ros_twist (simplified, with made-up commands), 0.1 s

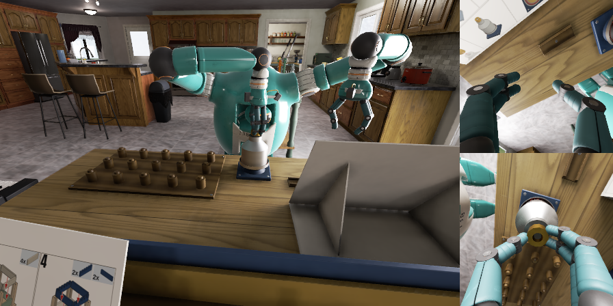R 339 -18 168, 0 -1 -100, 98 20 0, 26, tips 0 -21 145, 12 23 146, -12 21 146. L 422 265 205, 1 0 -100, -65 -76 0, 52, tips 0 35 146, 12 -34 147, -12 -34 147. Base. Camera 1097 -114 423, -91 0 -42, 0 100 0

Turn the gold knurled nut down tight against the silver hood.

right_twist: {linear: {x: -0.001, y: 0.004, z: 0.000}, angular: {x: 0.02, y: -0.03, z: -2.06}}
right_gripper: {position: 0.011}
right_thumb: {thumb_x: 0.000, thumb_y: 0.000, thumb_z: 0.000}
right_index: {index_x: 0.000, index_y: 0.000, index_z: 0.000}
right_middle: {middle_x: 0.000, middle_y: 0.000, middle_z: 0.000}
left_twist: {linear: {x: 0.000, y: 0.000, z: 0.000}, angular: {x: 0.00, y: 0.00, z: 0.00}}
left_gripper: {position: 0.053}
left_thumb: {thumb_x: 0.000, thumb_y: 0.000, thumb_z: 0.000}
left_index: {index_x: 0.000, index_y: 0.000, index_z: 0.000}
left_middle: {middle_x: 0.000, middle_y: 0.000, middle_z: 0.000}
cmd_vel: {linear: {x: 0.000, y: 0.000}, angular: {z: 0.00}}
